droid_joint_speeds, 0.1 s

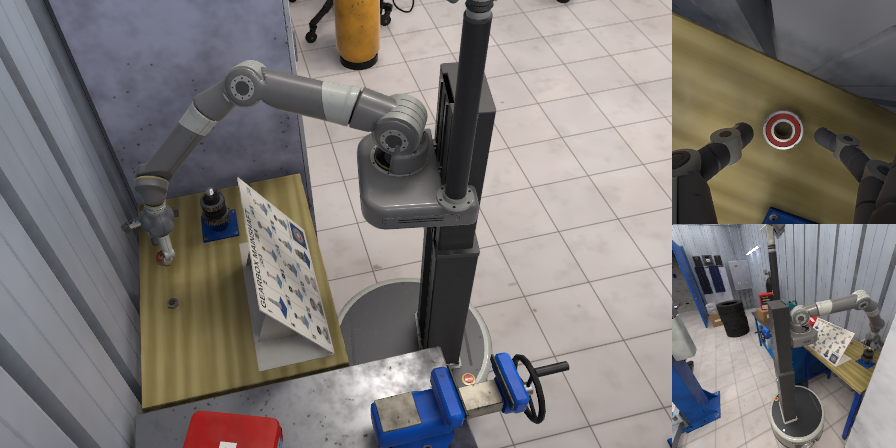R joints 18 74 26 68 -42 42 61, 772 -14 42, 16 10 -98, 51 -86 0, 68, tips 0 -46 173, 30 124 157, 0 45 175, -30 125 157. Torso joints 922. Base. Camera 199 1192 1513, 2 -65 -76, -100 3 -6

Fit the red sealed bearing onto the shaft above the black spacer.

[-0.06, 0.26, -0.05, -0.22, 0.02, -0.07, -0.03, 0.61, 0.000, 0.020, -0.040, 0.000, 0.000, 0.000, 0.000, -0.010, -0.020, 0.000, 0.000, 0.000, 0.001, 0.000, 0.000, 0.00]
